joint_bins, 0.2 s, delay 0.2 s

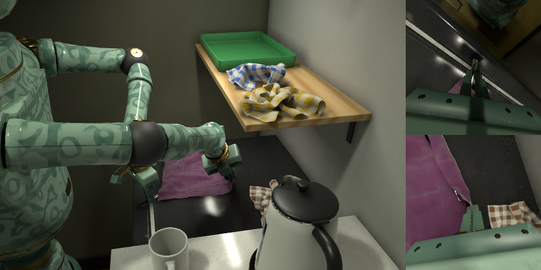R joints 84 -6 -116 48 -110 43 -26, 615 72 46, 43 28 -86, 90 -21 38, 2. L joints 88 16 -121 112 84 -80 154, 353 66 13, 14 6 -99, -42 91 -1, 9. Torso joints 385. Base. Camera 348 -768 679, 18 86 -48, 98 -21 -1

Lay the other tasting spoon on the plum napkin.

128 128 128 129 127 128 129 0 128 128 128 128 128 128 128 0 128 128 128 128
